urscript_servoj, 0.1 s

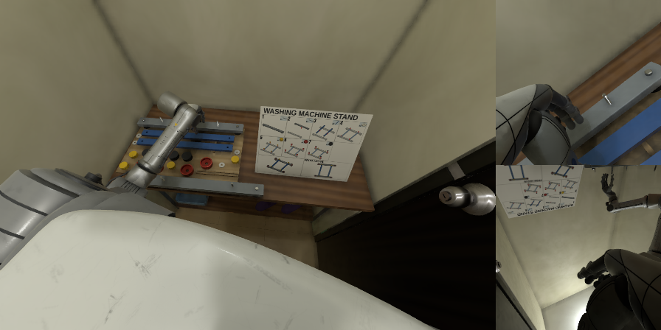R joints -58 13 -19 94 -10 101 -120, 80 -290 192, 44 -35 82, 51 85 9, 104, tips 9 -10 133, 25 112 135, 7 113 135, -11 113 131. L joints 7 34 -2 105 20 -76 26, 585 471 104, -1 0 -100, -97 -25 1, 60, tips 12 -13 134, 25 -89 136, 7 -89 136, -11 -89 132. Torso joints 854. Base. Camera 114 27 718, 49 20 -85, 38 -93 0
servoj([-1.0209, 0.2201, -0.3235, 1.6356, -0.1790, 1.7565, -2.0984]) # right
rq_move(0) # right
set_thumb([0.009, -0.010, 0.133]) # right
set_index([0.025, 0.112, 0.135]) # right
set_middle([0.007, 0.113, 0.135]) # right
set_ring([-0.011, 0.113, 0.131]) # right
servoj([0.1293, 0.5945, -0.0341, 1.8381, 0.3486, -1.3205, 0.4612]) # left
rq_move(108) # left
set_thumb([0.012, -0.013, 0.134]) # left
set_index([0.025, -0.089, 0.136]) # left
set_middle([0.007, -0.089, 0.136]) # left
set_ring([-0.011, -0.089, 0.132]) # left
set_torso([0.854])
set_base([0.000, 0.000, 0.0000])

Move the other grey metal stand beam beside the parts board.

servoj([0.1754, 0.6416, 0.0047, 1.6797, 0.4123, -1.2290, 0.4006]) # left
set_index([0.024, -0.090, 0.136]) # left
set_ring([-0.011, -0.090, 0.132]) # left
set_base([0.000, 0.000, -0.0004])
